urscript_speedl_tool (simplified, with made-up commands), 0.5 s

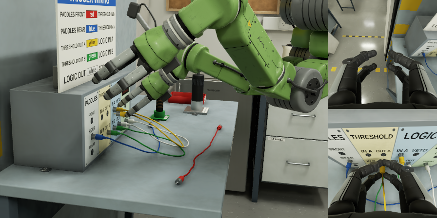R -104 283 1174, -75 64 15, 20 0 98, 0, tips 18 -3 145, 18 5 145, -18 9 147, -18 -9 147. L -100 136 754, -77 62 17, 21 -1 98, 26, tips 18 21 147, 18 -21 147, -18 -21 147, -18 21 147. Base. Camera 1300, 1 23 97, 100 -3 0

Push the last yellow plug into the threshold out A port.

right: speedl(in_tool([0.003, 0.002, 0.010, -0.01, 0.00, 0.01]), a=5)
right: rq_move(255)
right: set_thumb([0.000, 0.000, 0.000])
right: set_index([0.000, 0.000, 0.000])
right: set_middle([0.000, 0.000, 0.000])
right: set_ring([0.000, 0.000, 0.000])
left: speedl(in_tool([0.000, 0.000, 0.000, 0.00, 0.00, 0.00]), a=5)
left: rq_move(204)
left: set_thumb([0.000, 0.000, 0.000])
left: set_index([0.000, 0.000, 0.000])
left: set_middle([0.000, 0.000, 0.000])
left: set_ring([0.000, 0.000, 0.000])
set_base([0.000, 0.000, 0.000])
